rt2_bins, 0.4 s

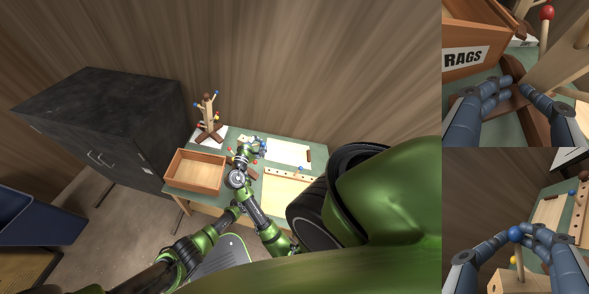R 426 -362 332, 32 -90 -29, -73 -4 -68, 12, tips 0 -16 144, 12 14 146, -12 13 146. L 468 -275 63, 91 -10 -39, 10 -89 45, 10, tips 0 14 145, 12 -13 147, -12 -13 146. Camera 95 -27 883, 56 -21 -80, -36 -93 0

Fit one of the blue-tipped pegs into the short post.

0 123 123 130 131 121 126 255 128 129 127 128 129 129 128 128 128 132 127 133 130 126 128 228 128 128 128 128 128 128 128 128 128
